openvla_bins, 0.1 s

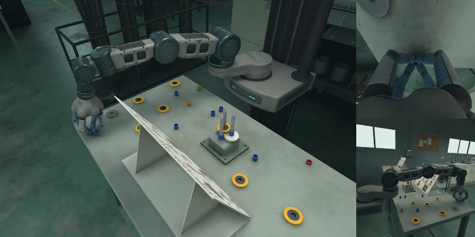R -351 46 947, -13 80 59, -14 57 -81, 12, tips 0 -16 155, 16 0 155, 0 15 155, -15 0 155. Base. Camera 1503, -6 -76 -65

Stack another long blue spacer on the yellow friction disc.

128 126 127 128 128 128 0 128 128 128 128 128 128 128 128 128 128 128 128 128 128 128
